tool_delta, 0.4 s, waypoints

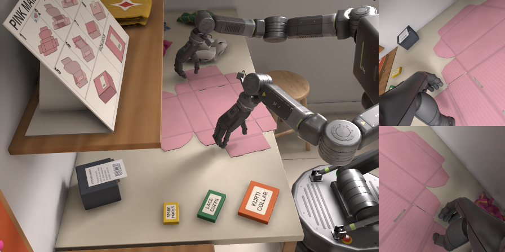R -20 917 1379, 17 98 5, -94 17 -29, 35, tips 15 22 124, 21 72 125, 4 72 125, -12 72 122, -28 74 109. L 124 915 984, 17 98 5, 94 -18 29, 75, tips 15 -2 125, 21 -92 126, 4 -92 125, -12 -93 122, -28 -94 108. Base. Camera 1750, -2 66 75, 100 2 0

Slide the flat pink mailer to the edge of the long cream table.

R500502507500500500501t501500500i500500500m500500500r500500500l500500500 L500498508t500500500i500500500m500500500r500500500l500500500 B500500500
